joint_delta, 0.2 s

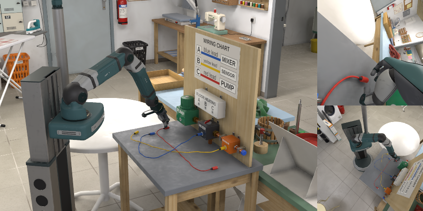R joints -58 63 88 -13 -44, 416 544 840, 46 -5 -89, -2 100 -7, 21, tips 17 21 106, 17 72 107, 6 44 75. Torso joints 730. Base. Camera 738 -1739 1857, -15 92 -36, 99 16 -1

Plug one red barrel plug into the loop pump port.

R498502510474476501t500500500i500500500m500500500 B500500500
